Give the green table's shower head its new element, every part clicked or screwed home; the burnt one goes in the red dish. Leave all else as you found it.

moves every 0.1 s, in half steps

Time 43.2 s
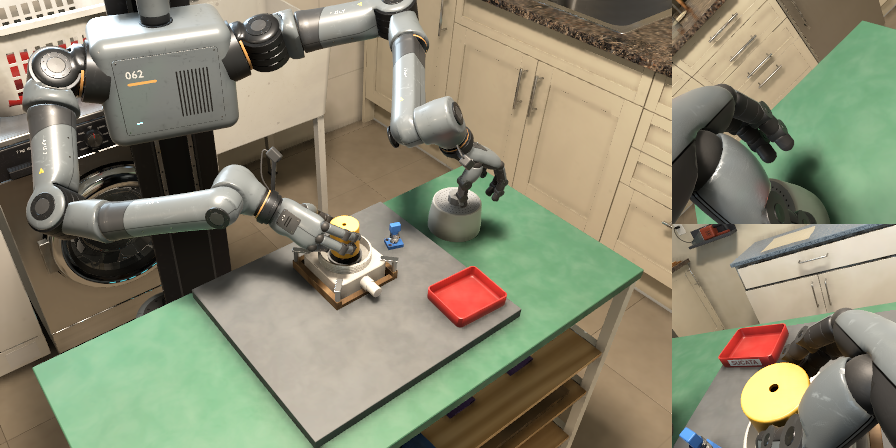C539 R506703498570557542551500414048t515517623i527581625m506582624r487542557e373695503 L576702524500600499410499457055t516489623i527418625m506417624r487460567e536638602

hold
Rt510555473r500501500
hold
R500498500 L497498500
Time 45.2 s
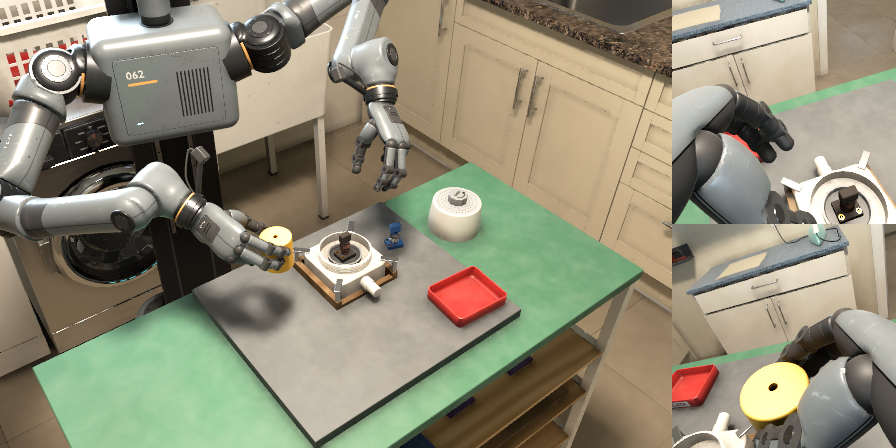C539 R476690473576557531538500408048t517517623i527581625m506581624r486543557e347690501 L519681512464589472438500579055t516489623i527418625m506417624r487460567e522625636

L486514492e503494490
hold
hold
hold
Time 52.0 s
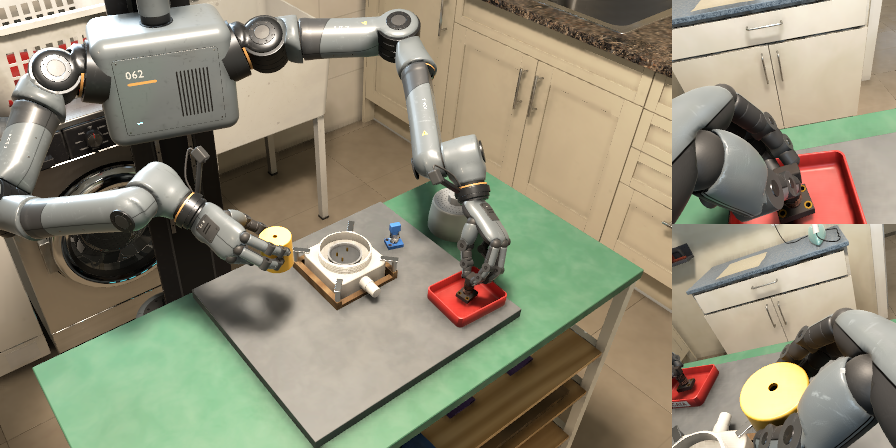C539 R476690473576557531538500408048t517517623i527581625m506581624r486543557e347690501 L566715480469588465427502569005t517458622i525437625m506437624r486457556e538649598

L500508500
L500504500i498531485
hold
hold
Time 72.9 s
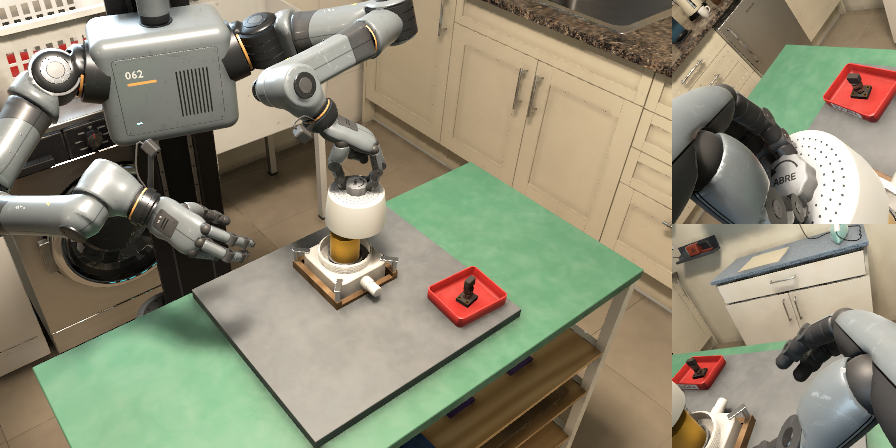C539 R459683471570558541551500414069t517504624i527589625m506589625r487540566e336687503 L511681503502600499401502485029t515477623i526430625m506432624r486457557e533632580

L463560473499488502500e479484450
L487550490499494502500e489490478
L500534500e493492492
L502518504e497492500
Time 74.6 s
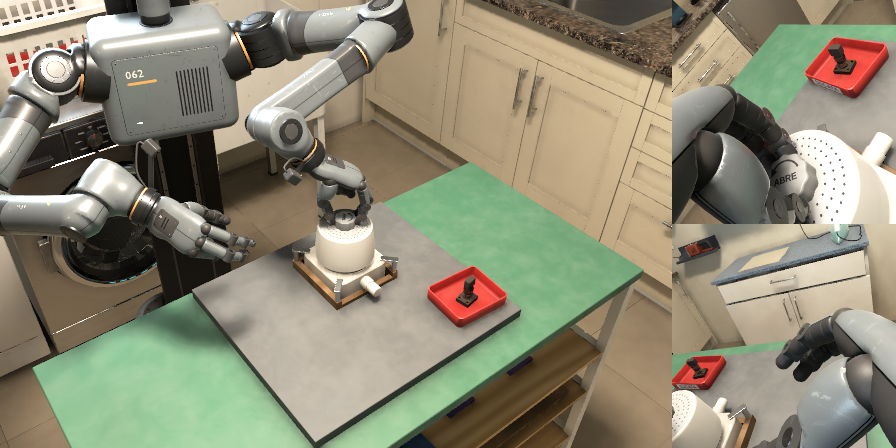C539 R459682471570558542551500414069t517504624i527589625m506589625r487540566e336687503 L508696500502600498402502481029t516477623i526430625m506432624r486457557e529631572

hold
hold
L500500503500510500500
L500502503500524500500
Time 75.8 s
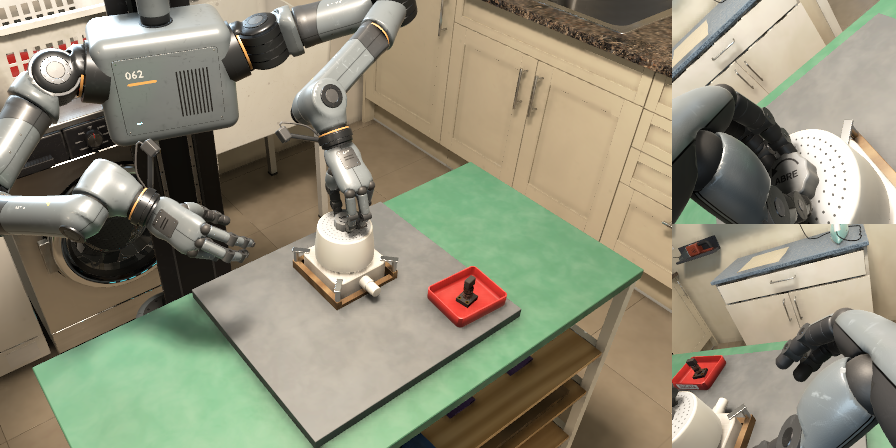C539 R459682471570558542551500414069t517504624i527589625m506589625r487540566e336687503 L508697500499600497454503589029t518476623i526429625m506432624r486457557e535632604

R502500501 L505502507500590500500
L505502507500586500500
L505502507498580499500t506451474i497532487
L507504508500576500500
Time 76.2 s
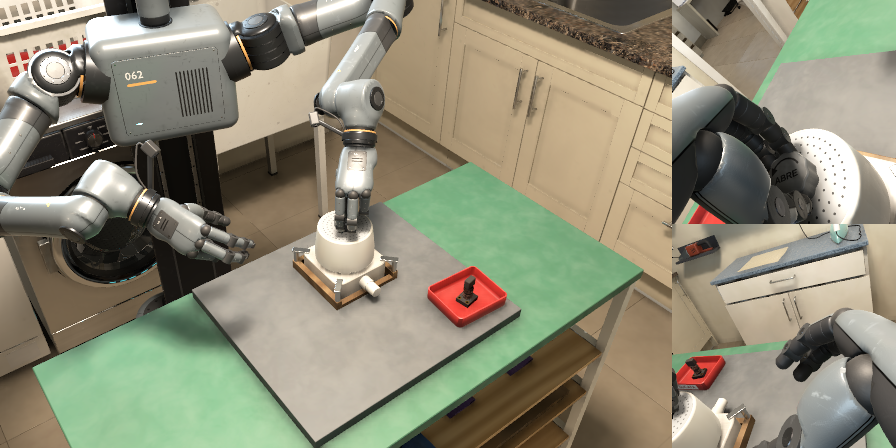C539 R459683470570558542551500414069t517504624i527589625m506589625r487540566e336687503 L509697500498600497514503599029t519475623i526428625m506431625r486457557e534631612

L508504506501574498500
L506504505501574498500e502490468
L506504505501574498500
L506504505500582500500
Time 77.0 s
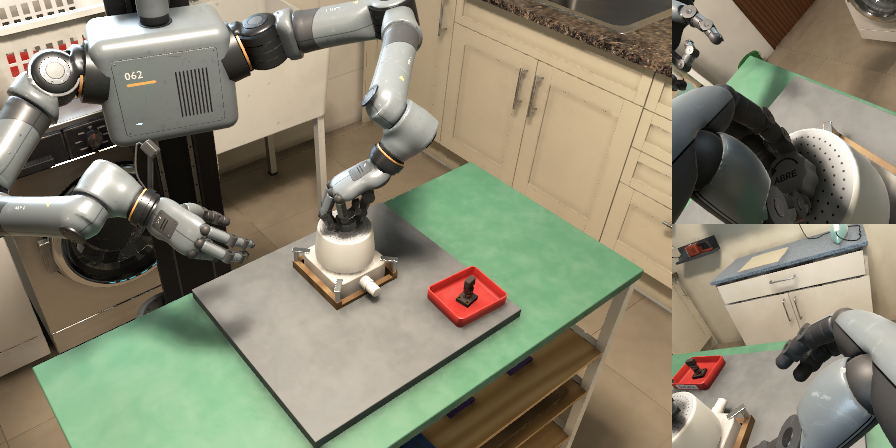C539 R459683470570558541551500414069t517504624i527589625m506589625r487540566e336687503 L509697499496600500598504519029t518475623i526428625m506431625r486457557e535633589

L505504504501596498500
L505504504500596497500
R500500503 L503504502500596497500e472514419
L503504502501592496500
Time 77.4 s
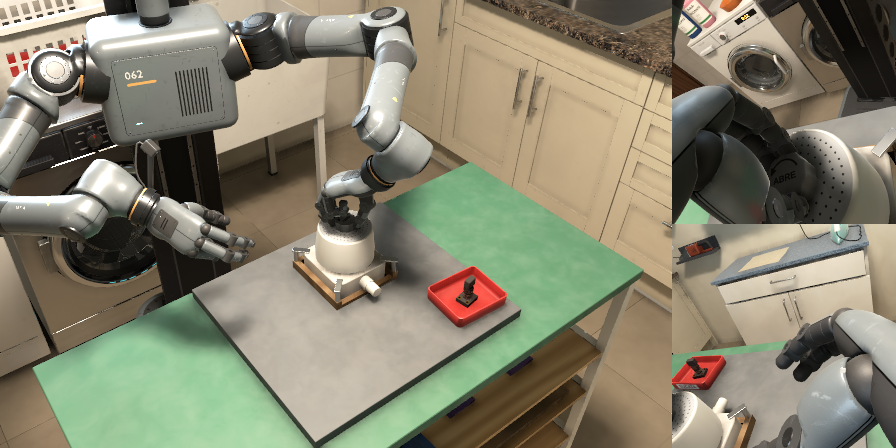C539 R459683471570558542551500414069t517504624i527589625m506589625r487540566e336687503 L508697499497600502587503451029t516475623i526429625m506431625r486457557e530636571

L503504502501586496500
L504504501501568496500
L503502502501546498500e486502473
L505502504501526498500
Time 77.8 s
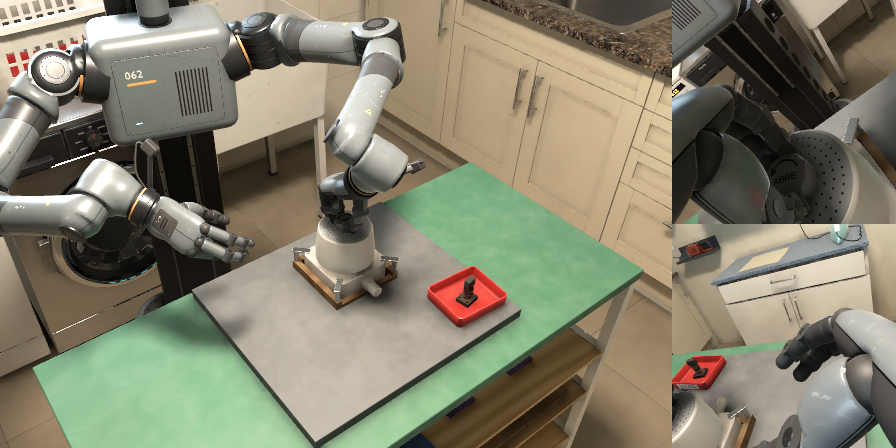C539 R459682471570558542551500414069t517504624i527589625m506589625r487540566e336687503 L508697499498600503559503419029t516476623i526429625m506431624r486457557e526638562

R503500500
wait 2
Lt508452476i498530488m500526487
Lt503475492i499515496m500513495
Lt500501500i500500501m500501500
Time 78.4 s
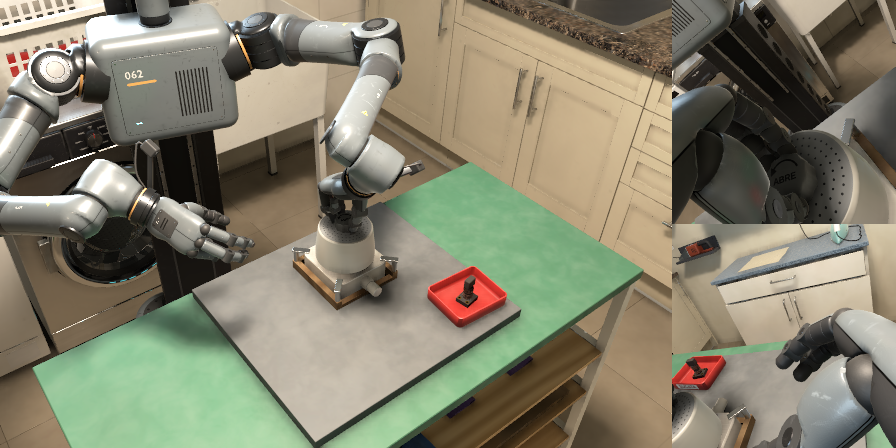C539 R459683471570558542551500414069t517504624i527589625m506589625r487540566e336687503 L508697499499600503557503418030t515477623i526429625m506431625r486457557e525638561

L504500501i500499500m500499500
Lt500501500i500498500m500498500
L504498501498490499500t500501500i500498500m500498500
L504496501498478499500t501502500i500497500m500497500
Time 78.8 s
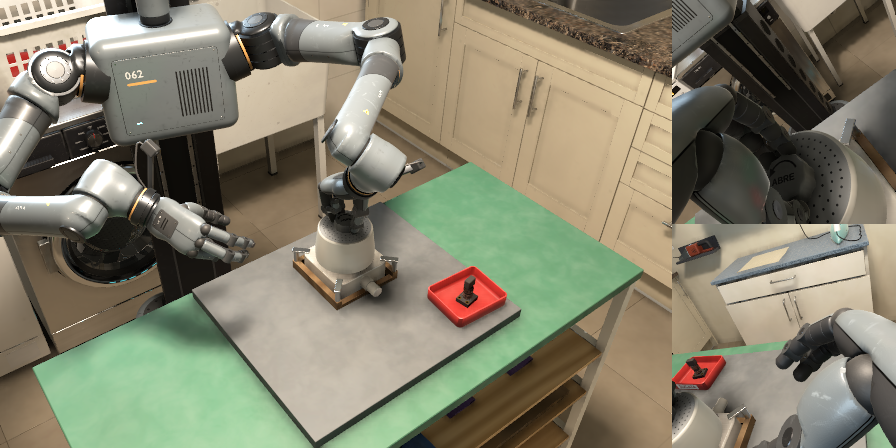C539 R459683471570558542551500414069t517504624i527589625m506589625r487540566e336687503 L509697499500600503561502421036t515479623i526426625m506427625r486457557e526637561

L503492502500458500500t501509500i501492500m500492500r500502504
L500492503500440500500t501510500i501490499m500488499r500502506e516484538
L499494504498420499500t501507500i501494499m500491499r500503507
L499494504500406497500t501503501i500499500m500497500r500501506
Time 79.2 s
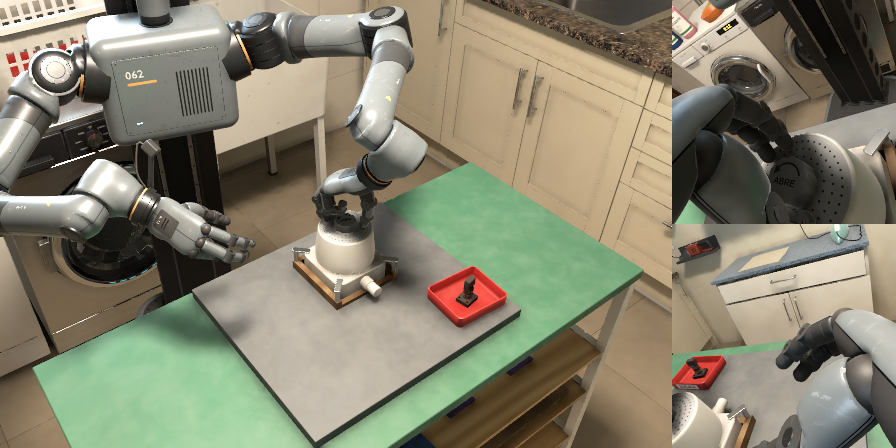C539 R459683471570558542551500414069t517504624i527589625m506589625r487540566e336687503 L509696500500600502591501459054t516488623i527418624m506417624r487460563e529635569

L501496506500400500500m500502500r500500504
L499498504498398499500t500499500e523482593
L499498504498396499500t500499500r500500502
L498498503498396499500r500500501
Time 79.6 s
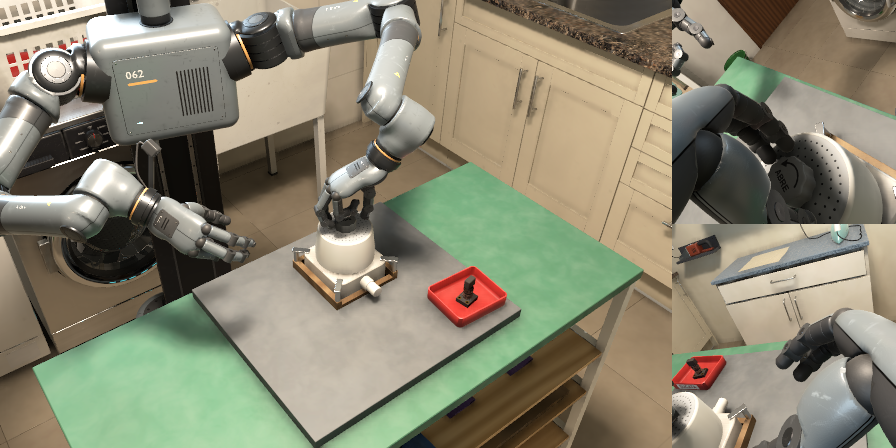C539 R460683471570558542551500414069t517504624i527589625m506589625r487540566e336687503 L509695500500600503594499533052t517488623i527419625m506419624r487460566e534632588

L499500502497396500500
L499500502497398500500
L499498502498408499500
L497500500498416499500
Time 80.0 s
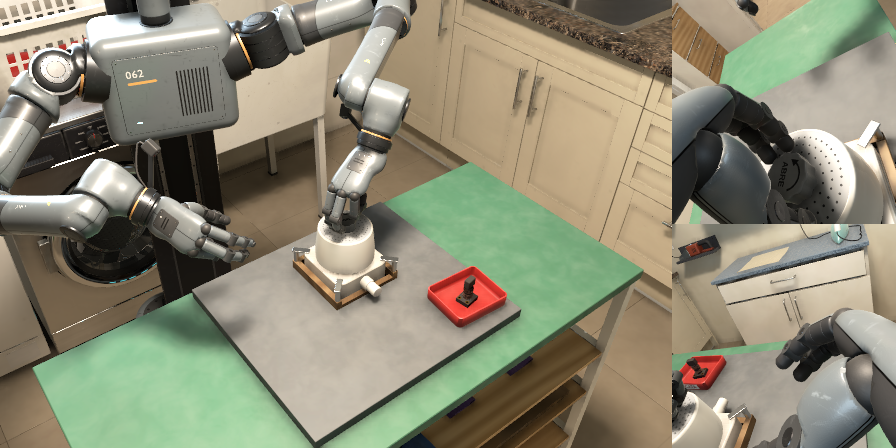C539 R459682471570558542551500414069t517504624i527589625m506589625r487540566e336687503 L509695501500600503550498586052t517488624i527419625m506419624r487460567e534630605

L496500499497420500500
L496500499497422500500
L496500499498422499500
L496500499498414499500e502498488
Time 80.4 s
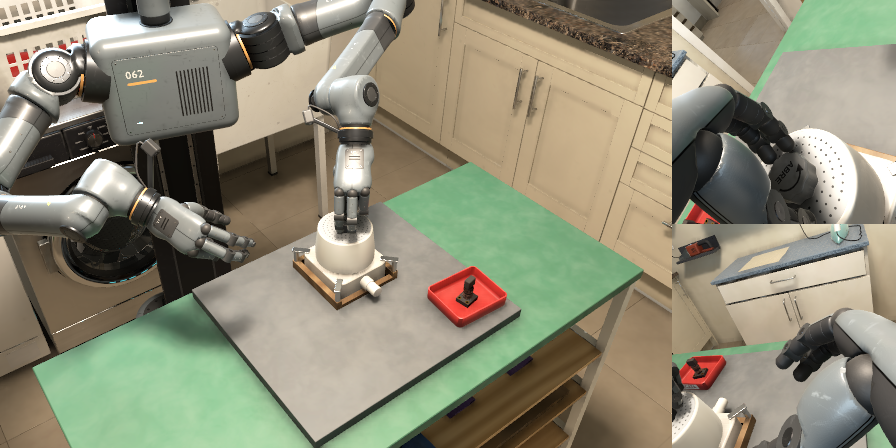C539 R459682471570558542551500414069t517504624i527589625m506589625r487540566e336687503 L508696501500600502494498600052t517488624i527419625m506419624r487460567e534631610

L497500498497406500500
L498498496497400500500
L498500496500398500500
L500500497500398500500e495490407
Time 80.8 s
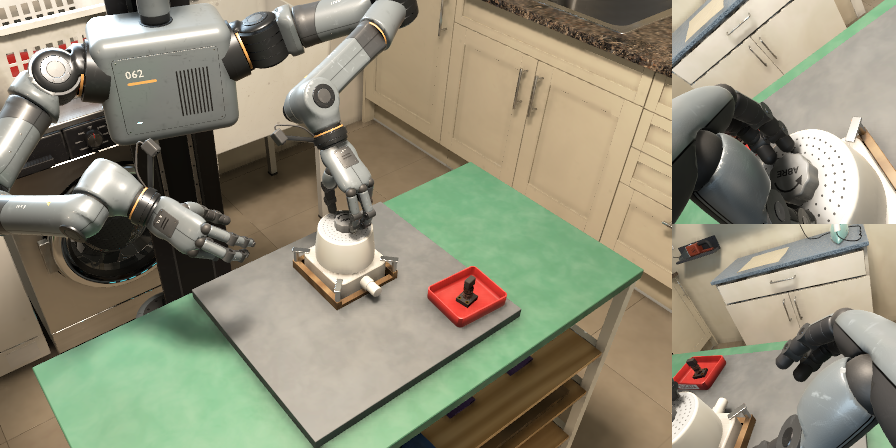C539 R459683471570558541551500414069t517504624i527589625m506589625r487540566e336687503 L508696500499600500428499570052t517488624i527419625m506419624r487460567e535630599

L500498497500398500500
L500498497500400500500
L498500499501404498500e475492406
L498500499501422498500
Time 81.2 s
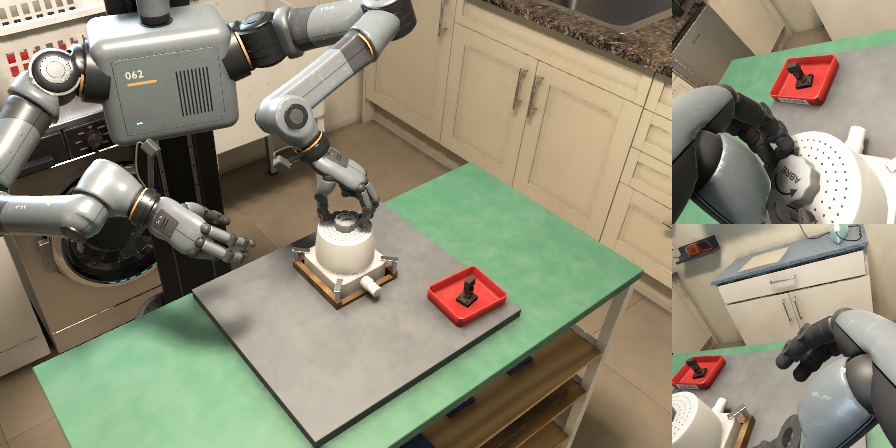C539 R459683471570558541551500414069t517504624i527589625m506589625r487540566e336687503 L508695500500600499400500506052t517488624i527419625m506419624r487460567e531628580

L498502499503446500500
L499502502502472501500
L500502503
L502500501500498500500
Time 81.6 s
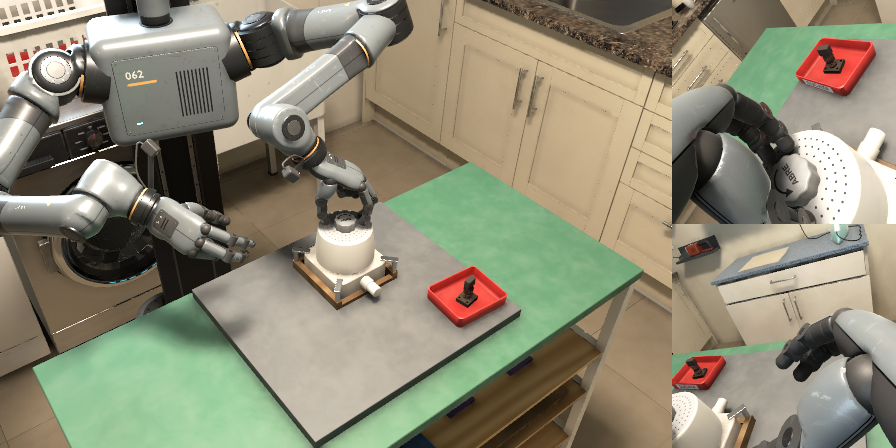C539 R459683471570558541551500414069t517504624i527589625m506589625r487540566e336687503 L508696500500600499401500488052t517488624i527419625m506419624r487460567e529628573

L500500500
Lt500499500i500501500m500501500
L500502500t500495500i500505500m500505500
L502504501
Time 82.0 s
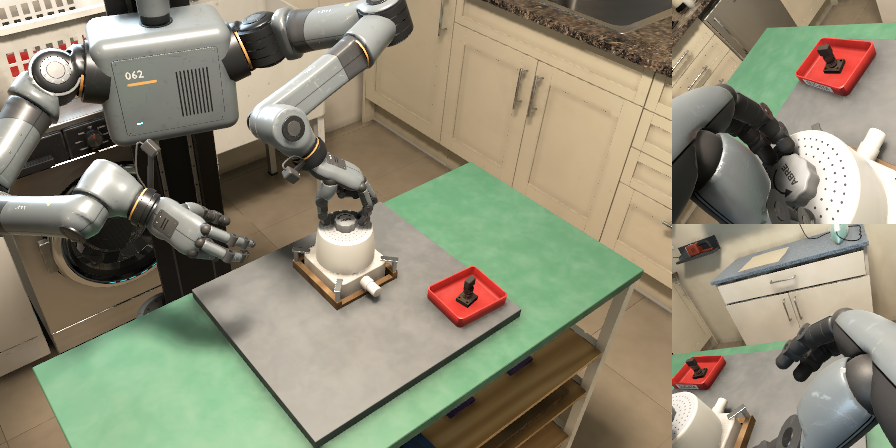C539 R459683471570558542551500414069t517504624i527589625m506589625r487540566e336687503 L508696500500600499401500488047t517485624i526422625m506422624r487460567e529628573

L502506501t500495500i500505500m500505500
Lt500496500i499506500m500505500
L500502500t500496500i499506500m500505500
L500502500t500496500i499506500m500505500
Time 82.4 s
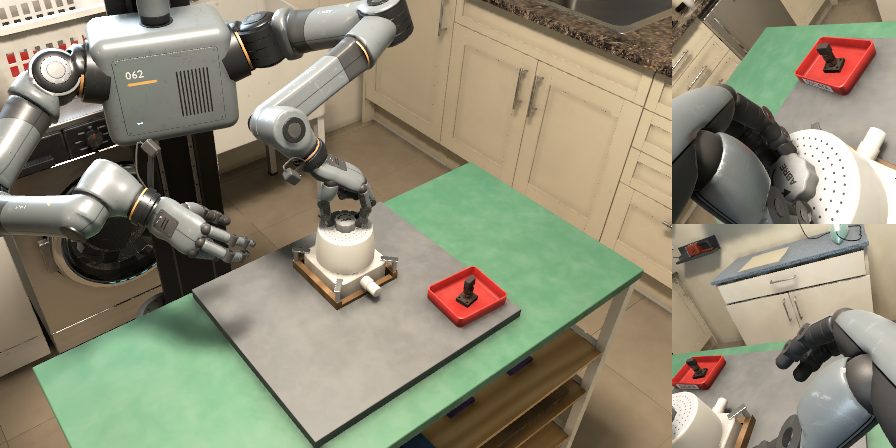C539 R459683471570558542551500414069t517504624i527589625m506589625r487540566e336687503 L508697500500600499401500488036t517480624i526428625m506428624r487460567e529629573

Lt500496500i500501500m500505500
Lt500496500m500505500
L498500499500508500500t500497500i500504499m500501500
L498500499500520500500t502475493i499516496m500511496r500500498
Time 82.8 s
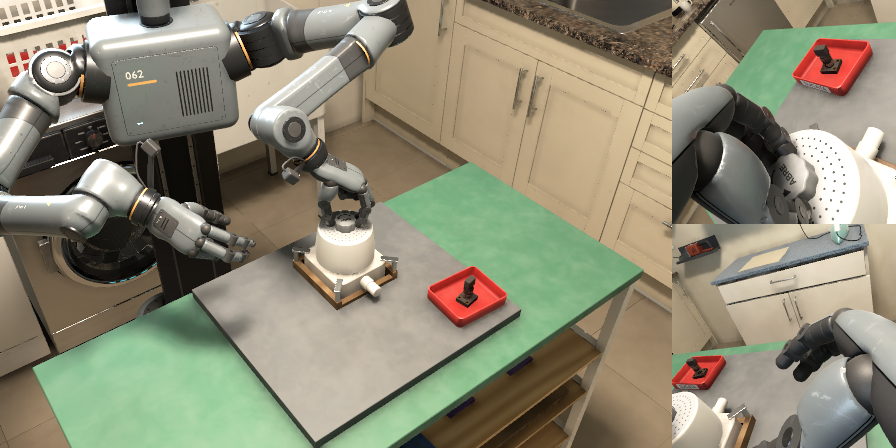C539 R459683471570558542551500414069t517504624i527589625m506589625r487540566e336687503 L508697500500600500400500492033t517479624i526428625m506430625r487460567e529629573

L500502500500540500500t505457482i498526492m500520491r500500497
L499502502500562500500t507448472i497531488m500526487
L500500503500580500500m500526487r500500497e520502572
L500500503500590500500t509448470i497533487m500528486r500500497
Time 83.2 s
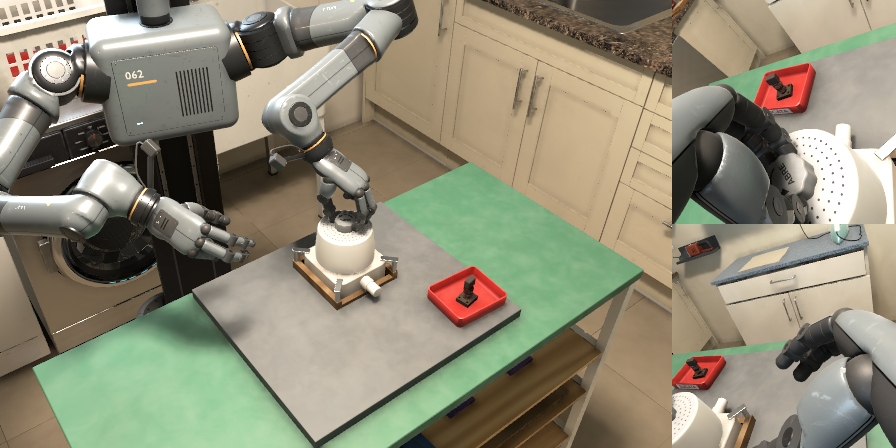C539 R459683471570558542551500414069t517504624i527589625m506589625r487540566e336687503 L508697500499600500408499539029t515476623i526429625m506430624r487460563e533629584

L500500503498594499500
L500500503498594499500r500500497
L500500503501594498500
L500500503501596498500
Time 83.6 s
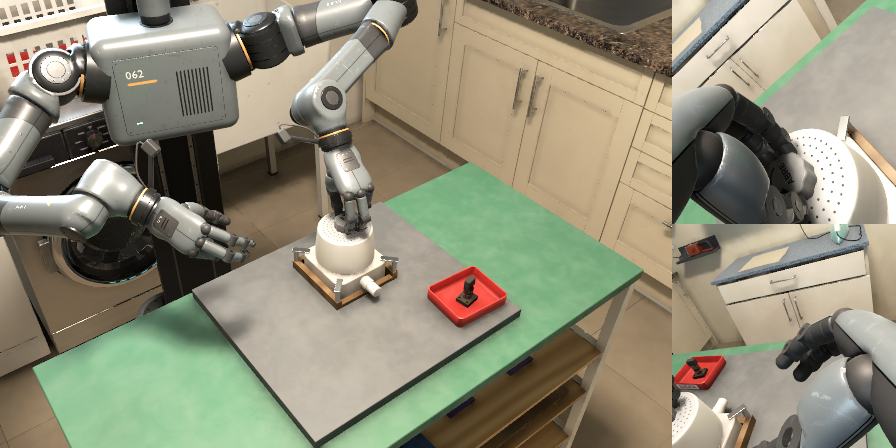C539 R459683471570558542551500414069t517504624i527589625m506589625r487540566e336687503 L508697500500600500455500589029t515475623i526429625m506430624r487460560e535631602

L500500503500592500500r500499497
L500500503499586502500
L500502503500580500500
L502502501500576500500
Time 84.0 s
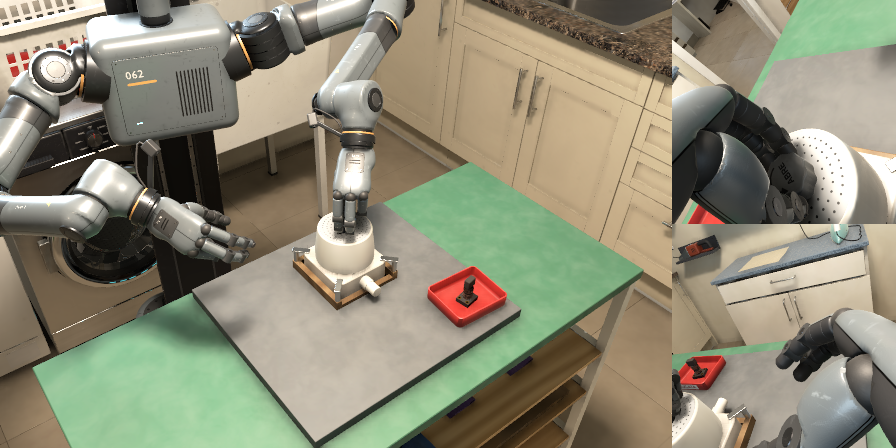C539 R459683471570558542551500414069t517504624i527589625m506589625r487540566e336687503 L508697500500600500516500599029t515475623i526429625m506430624r487459557e534631610

L503502502501576498500t510449471i497534486m500529485r500499499e499488482
L502502504501578498500
L502502504501578498500
L500502503502582501500
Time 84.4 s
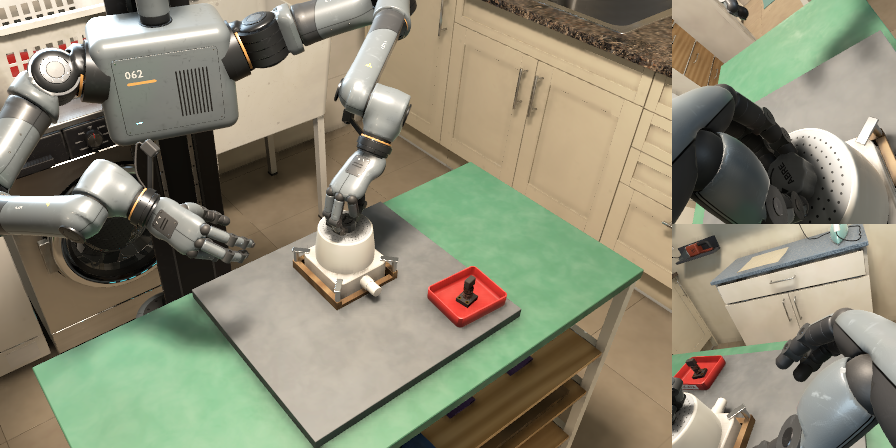C539 R459683471570558541551500414069t517504624i527589625m506589625r487540566e336687503 L509697500501600499567500574029t516475623i526429625m506430624r486458556e534629604

L500500503502590501500
L500500503503594500500
L500500503501596498500e494510414
R500498503 L500500503501594498500
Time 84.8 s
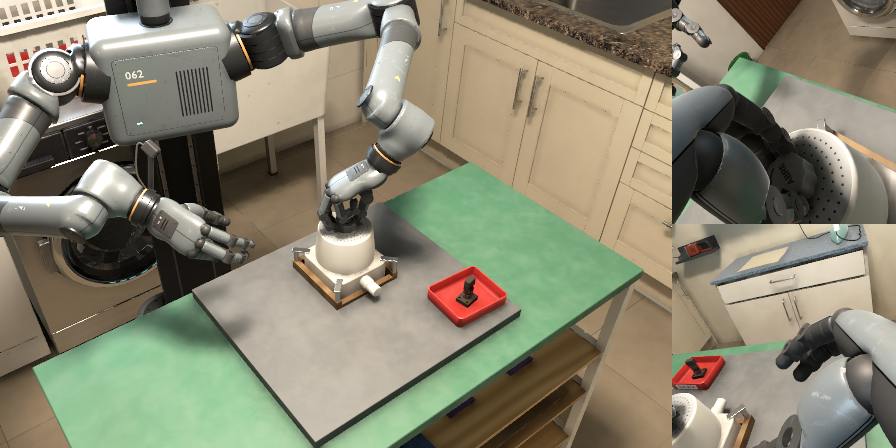C539 R459683470570558541551500414069t517504624i527589625m506589625r487540566e336687503 L509697500500600499599500514029t516475623i526429625m506430624r486458556e534632588

L500500503501594498500
L500502503501594498500e479516420
L500502503500594497500
L500500503500592497500e474510436
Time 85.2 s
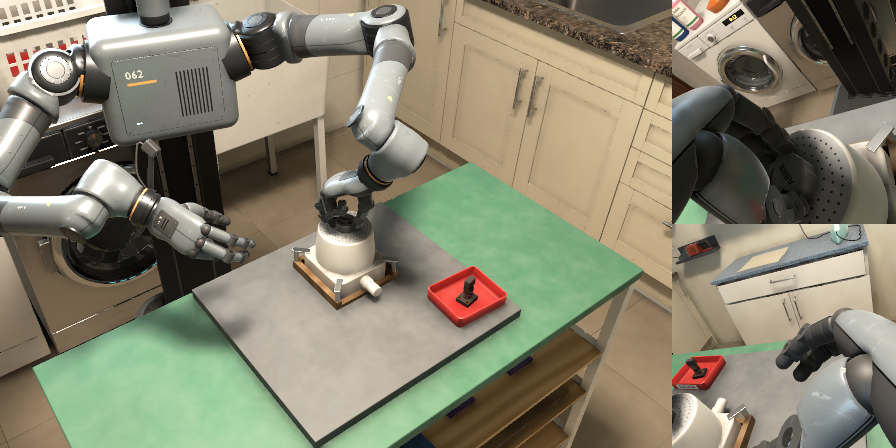C539 R459683471570558542551500414069t517504624i527589625m506589625r487540566e336687503 L509698499499600499585500447029t515475623i526429625m506430624r486458556e530635571

L500502503500586497500
L500502503500570497500e480502461
L500500503500546497500
L500500503500526497500
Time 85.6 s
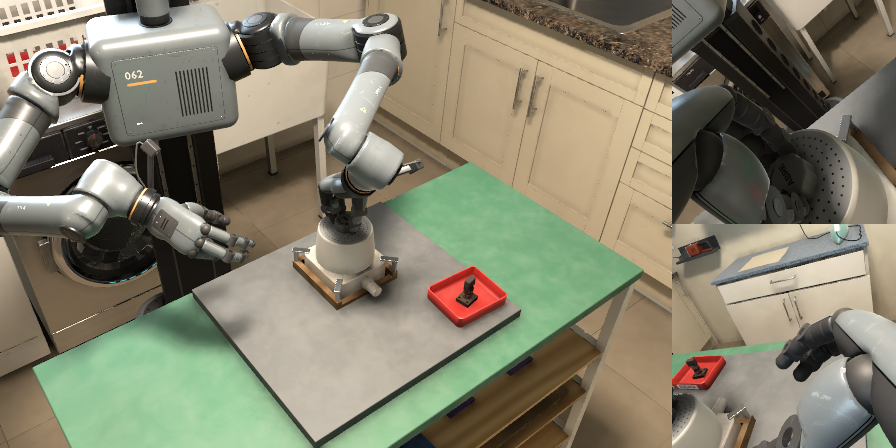C539 R459683471570558542551500414069t517504624i527589625m506589625r487540566e336687503 L508698499499600500554500416029t515476623i526430625m506431624r486458556e526636563

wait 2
Lt508457481i498525491m500522490
Lt503484496i499509498m500508497
L503498502t500501500i500499500m500499500
L503498502500498500500t500501500
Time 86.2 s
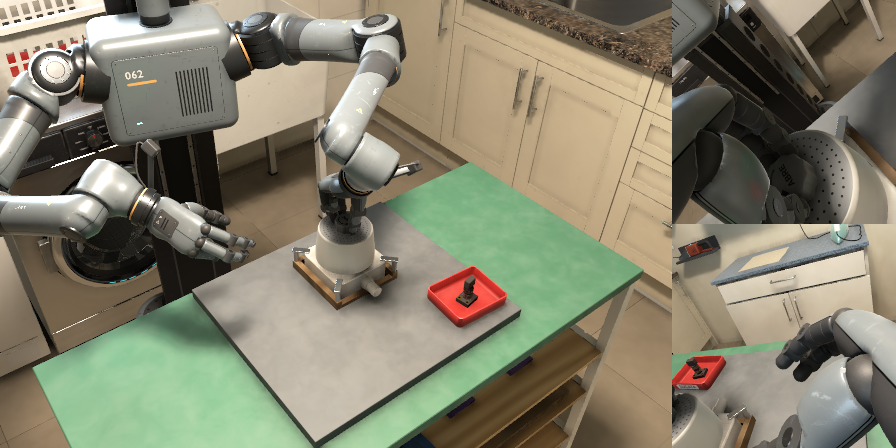C539 R459683471570558542551500414069t517504624i527589625m506589625r487540566e336687503 L508698500500600500551500414032t515478623i526429625m506430624r486458556e526636562

L502496501500488500500t500501500i500498500m500498500
L502494501500476500500t501501500i500498500m500498500
L502494501497454500500t501505499i501495500m500495500r500501502
L500494503497432500500t502510500i501490500m500489500r500501505e519488541
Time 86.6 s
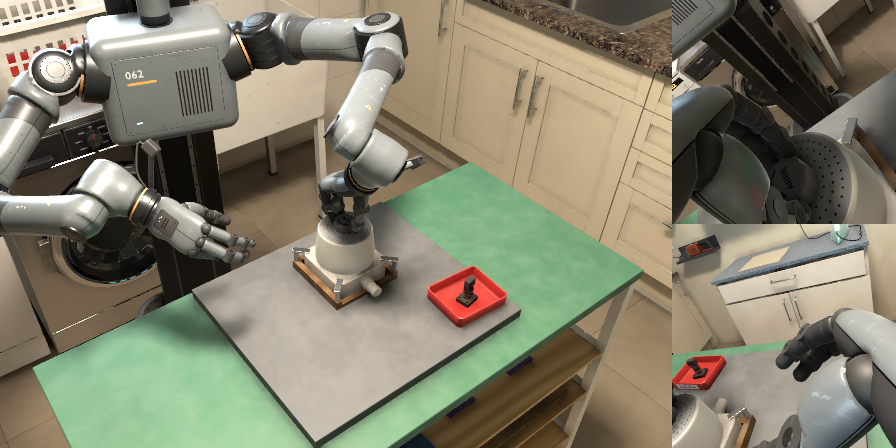C539 R459683471570558542551500414069t517504624i527589625m506589625r487540566e336687503 L509697500500600500566500425038t516480623i526426625m506427625r487458557e527636565

L500496503499412502500m500489500r500501505
L500496503500398503500t501505501i500495500m500494500r500501506
L500498503500390503500t500501500i500499500m500500499r500501505e527482588
L499500504500388503500t500499500i500501500m500502500r500501505
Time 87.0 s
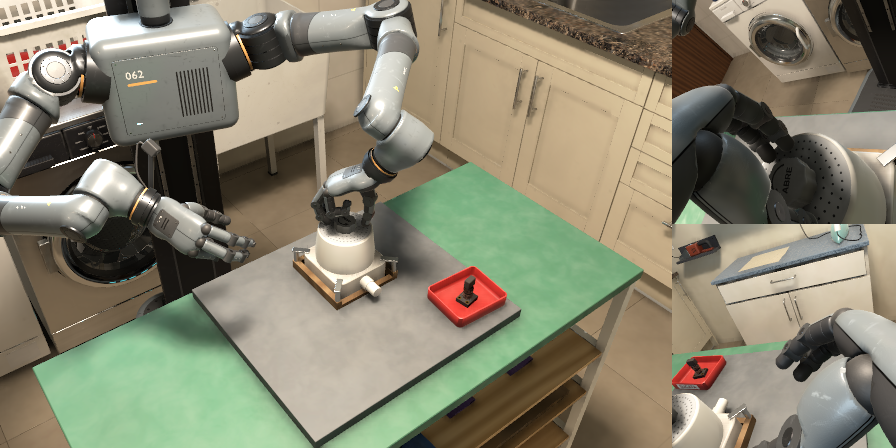C539 R460682471570558542551500414069t517504624i527589625m506589625r487540566e336687503 L509696500500600500599500487054t517489624i527418625m506417625r487460564e532633579

L498500503499386502500
L499500502499388502500
L499498502499396502500
L499500502499404502500
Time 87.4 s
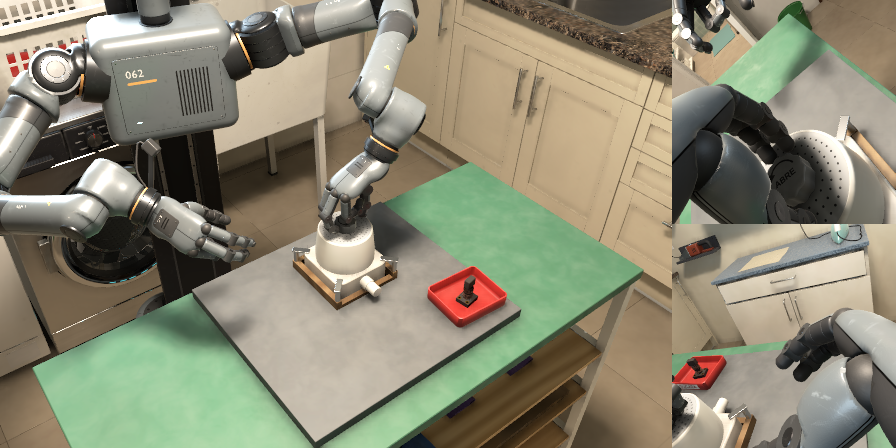C539 R460682471570558542551500414069t517504624i527589625m506589625r487540566e336687503 L509696501500600501578499563052t517488624i527419625m506419625r487460566e535630600

L497500500499412502500
L496498499497418500500
L496498499497424500500
L496500499497424500500
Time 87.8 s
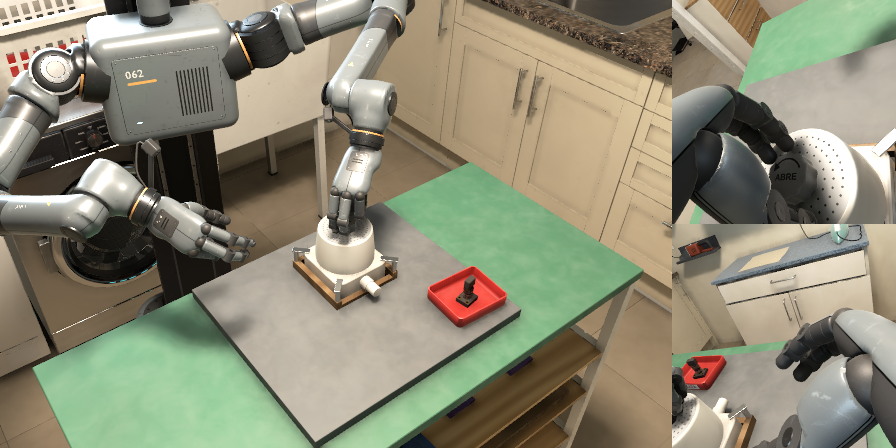C539 R459682471570558542551500414069t517504624i527589625m506589625r487540566e336687503 L509696501500600501527499596052t517488624i527419625m506419625r487460567e534630610

L496500499499422502500
L496500499499420502500e501500486
L497500498500410500500
R498500499 L498498496500396500500
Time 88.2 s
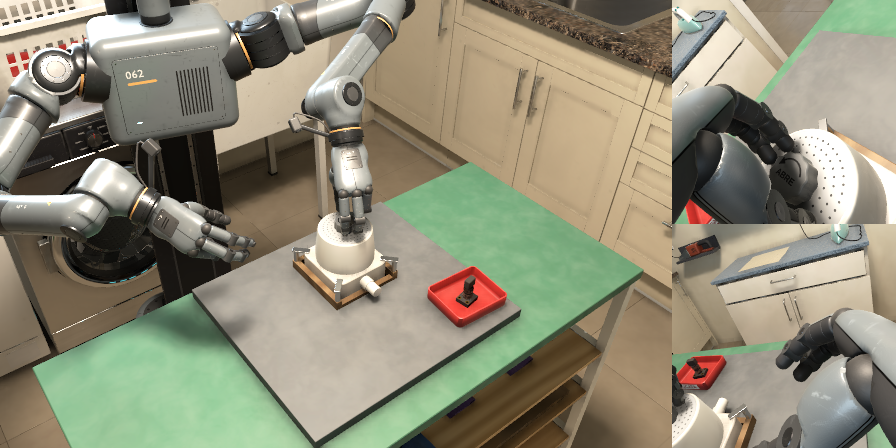C539 R460682471570558542551500414069t517504624i527589625m506589625r487540566e336687503 L508696501499600501467499594052t517488624i527419625m506419625r487460567e534630607

L498500496499388502500e500490410
L498500496499388502500
L500500497500390500500
L500500497503396500500e477492394
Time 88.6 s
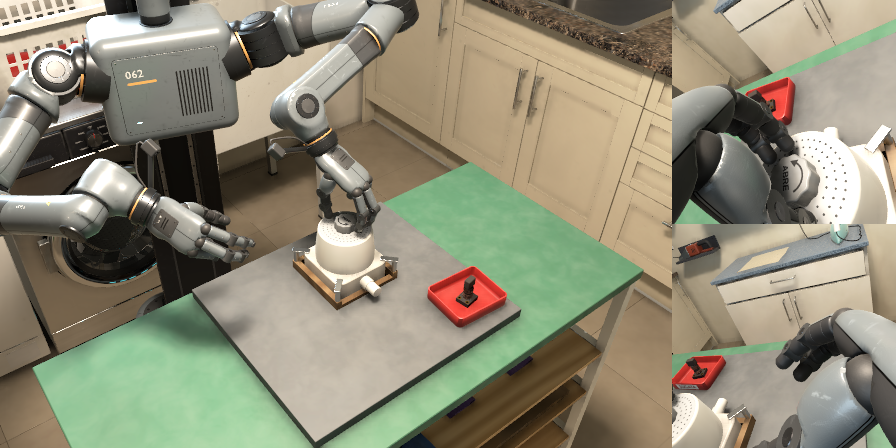C539 R459683471570558541551500414069t517504624i527589625m506589625r487540566e336687503 L508696500499600499409499540052t517488624i527419625m506419625r487460567e533629587

L498500499503418500500
L497502500503444500500
L499504502502470501500
L499502502500490500500
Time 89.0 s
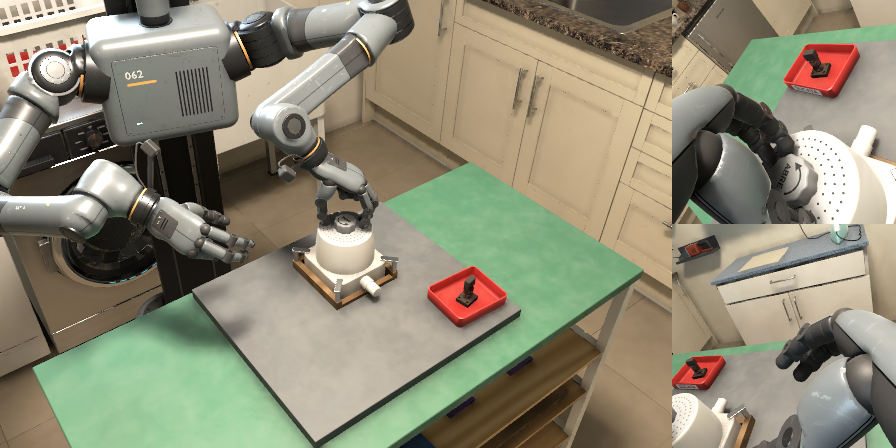C539 R459683471570558542551500414069t517504624i527589625m506589625r487540566e336687503 L508697500500600500400500497052t517488624i527419625m506419625r487460567e530628575

hold
hold
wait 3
L500500500
hold
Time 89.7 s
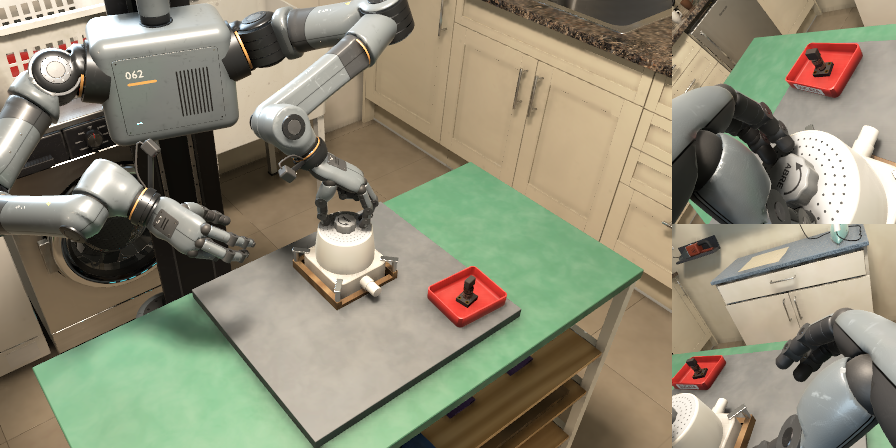C539 R459683471570558542551500414069t517504624i527589625m506589625r487540566e336687503 L508697500500600499400500496052t517488624i527419625m506419625r487460567e529628575

hold
L498502499t500496500i500504500m500505500
L498504499t500495500i500505500
L500504500i500505500m500505500
L500504500t500496500i499506500m500505500
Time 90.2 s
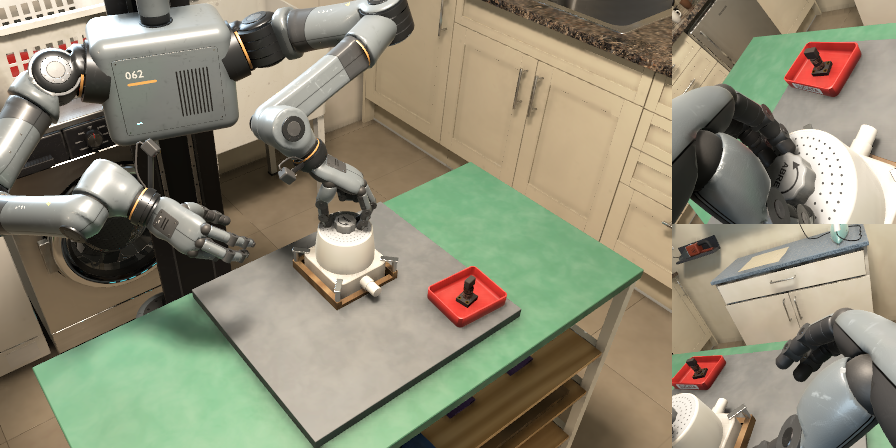C539 R459683471570558542551500414069t517504624i527589625m506589625r487540566e336687503 L508698499500600499400500496043t517484624i526424625m506424625r487460567e529628574

Lt500496500i499506500m500505500
L500502500t500496500i499506500m500505500
Lt500496500i500501500m500505500
L500500500500502500500t500496500m500500499
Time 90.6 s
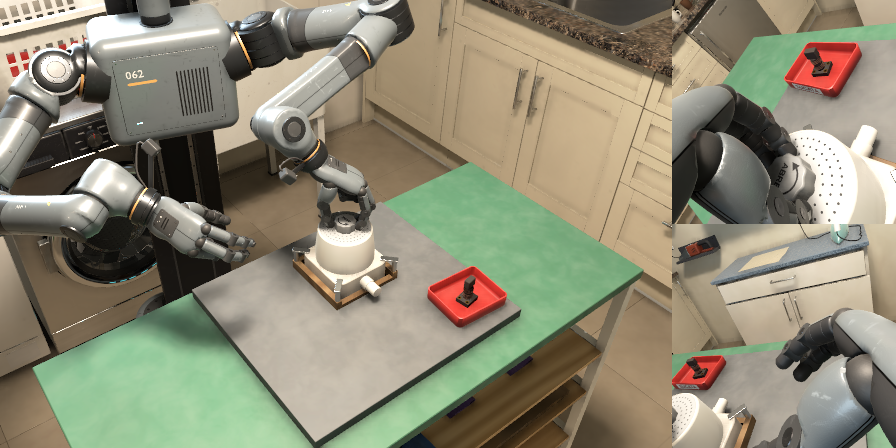C539 R459683471570558542551500414069t517504624i527589625m506589625r487540566e336687503 L508698499500600499400500496035t517480624i526427625m506428625r487460567e529629574

L497502500500510500500t500496500m500499500
L497502500500524500500t500490498i499508498m500506498
L499502502500546500500t503470490i498520495m500518494r500500498e512496540
L500502503500568500500t506453477i497530490m500528488r500500497
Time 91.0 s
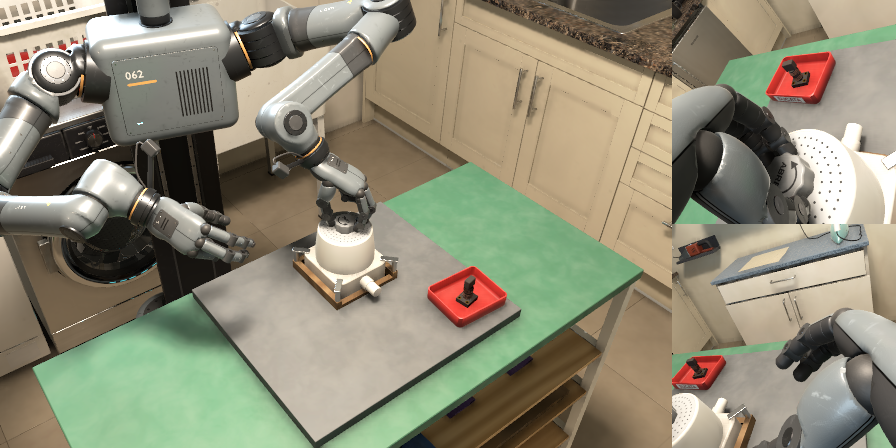C539 R459683471570558542551500414069t517504624i527589625m506589625r487540566e336687503 L508698499500600499402500521031t517476623i526429625m506429624r487460566e531628579

L500500503500582500500t507449472i497532488m500529486
L499500502501590498500t507448471i497532487m500529486r500500497
L499500502500594497500r500500497
L500500503498594499500
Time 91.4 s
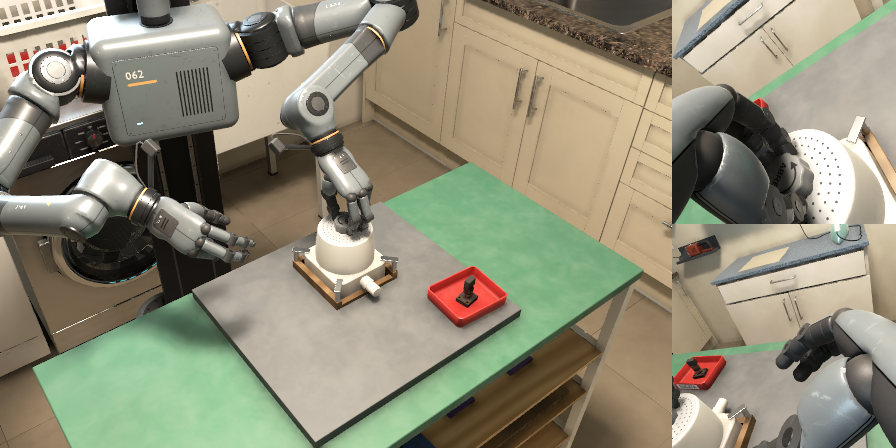C539 R459682471570558542551500414069t517504624i527589625m506589625r487540566e336687503 L507698500500600500436500577029t515475623i526429625m506429624r487460562e535630596

L500500503500592500500m500530486r500500497
L500500503500590500500
L502500504500588500500
L502500504500584500500t510449471m500530485r500499498
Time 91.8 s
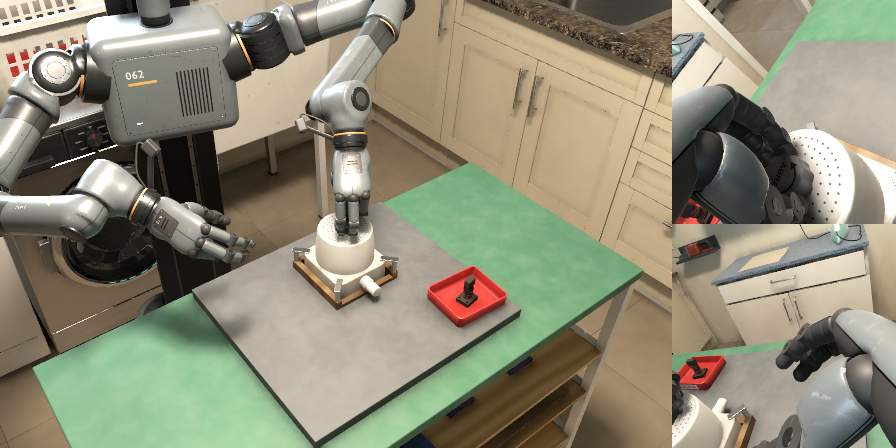C539 R459683471570558542551500414069t517504624i527589625m506589625r487540566e336687503 L508698500500600500497500600029t515475623i526429625m506429625r487460559e534631609

L502500504498578499500e495486503
L503500502498576499500
L503500502500574500500r500499498
R502500501 L503500502501576498500
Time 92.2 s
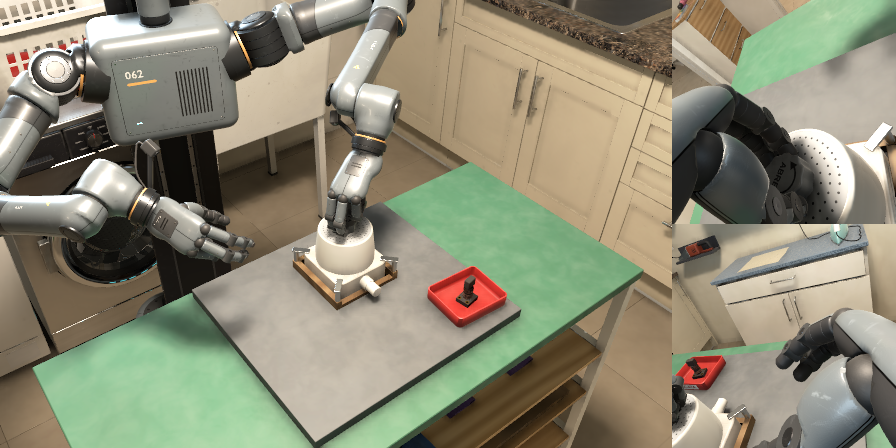C539 R459683471570558541551500414069t517504624i527589625m506589625r487540566e336687503 L508698500500600500551500586029t515475623i526429625m506429625r487459557e534629607

L502500501501580498500
L502500501500586500500
L500500503502590501500
L500500503500592500500
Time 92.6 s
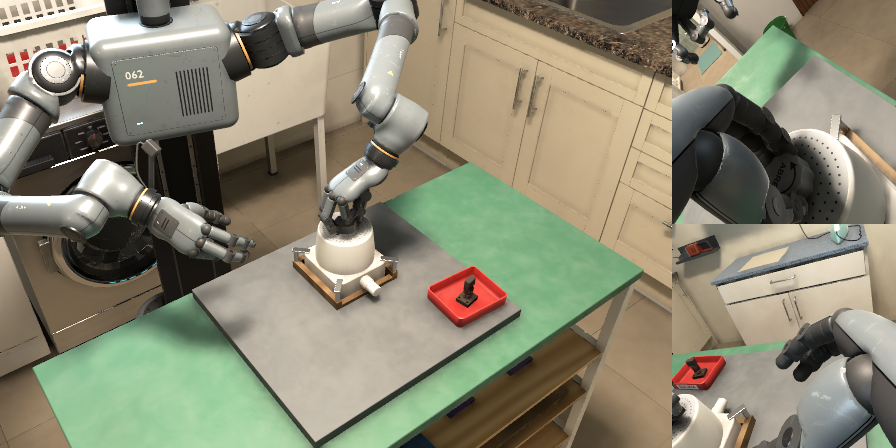C539 R460683471570558541551500414069t517504624i527589625m506589625r487540566e336687503 L508698500500600499592500539029t515475623i526429625m506429625r487458556e534630595

R499498502 L500500500501594498500
L500500500501594498500e486512412
L500500500501594498500t511449470r500499500
L499500502498592499500
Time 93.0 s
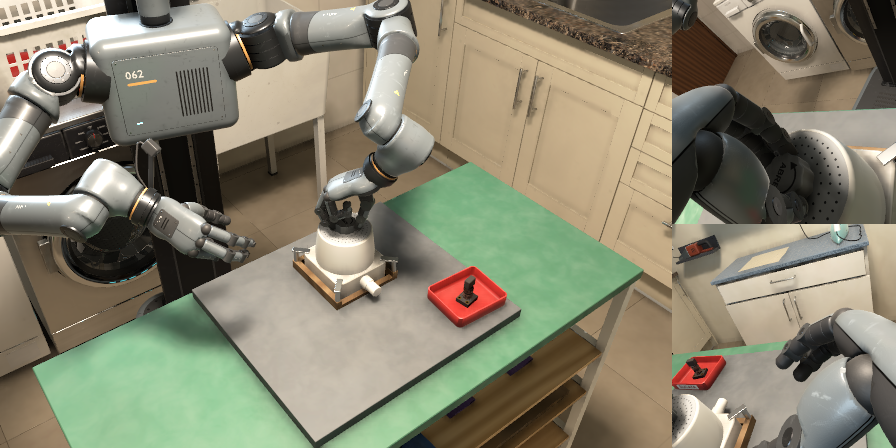C539 R460683471570558542551500414069t517504624i527589625m506589625r487540566e336687503 L509698500500600500596500471029t516475623i526429625m506429625r486458556e532633577

R499500502 L499500502498592499500e477512433
L500500503500588497500
L500500503500580497500
L500500503501560498500
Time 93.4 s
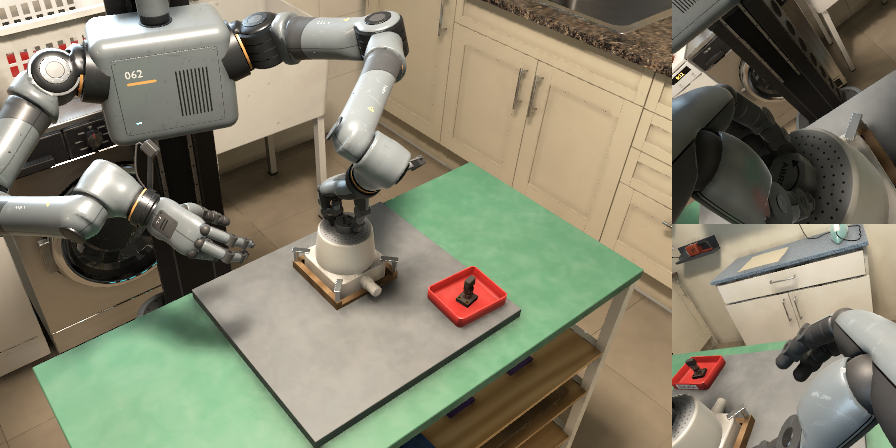C539 R459683470570558542551500414069t517504624i527589625m506589625r487540566e336687503 L508698499499600499562500422029t522476623i526429625m506431624r486457556e527635564

L502500504501538498500e488498483
L503500505500520497500
hold
Lt501448470m500526486
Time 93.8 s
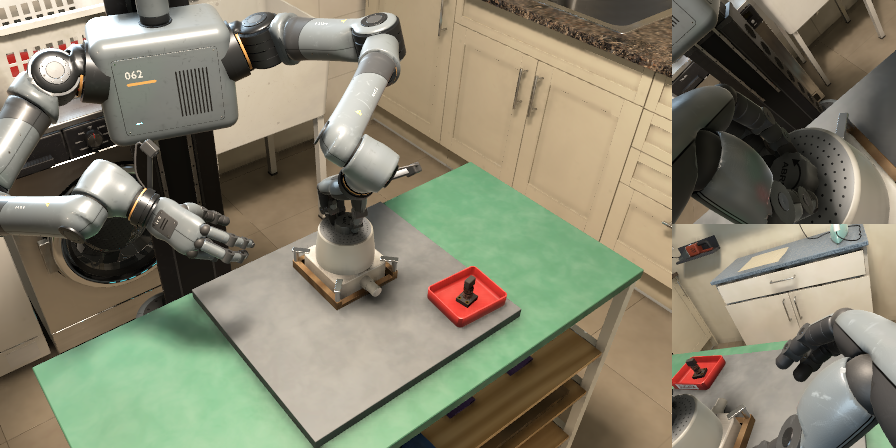C539 R459683470570558542551500414069t517504624i527589625m506589625r487540566e336687503 L508698499500600500552500415029t524476623i526429625m506432624r486457556e525635562

R503498502 L506500505500500500500
hold
hold
L505500507500506497500t500448470
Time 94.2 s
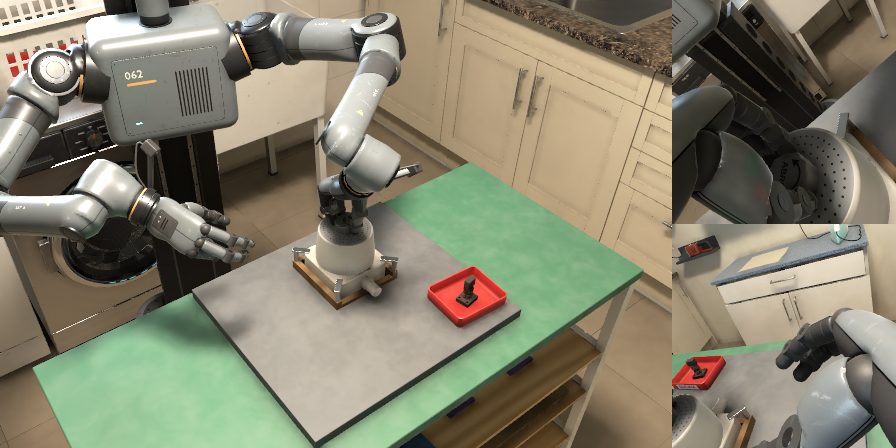C539 R459683471570558542551500414069t517504624i527589625m506589625r487540566e336687503 L508698499499600500552500415029t523476623i526429625m506432624r486457556e525635562

L505500507500514497500
L505500504501524498500
L505500504500532500500
L506500505498532499500t497449470
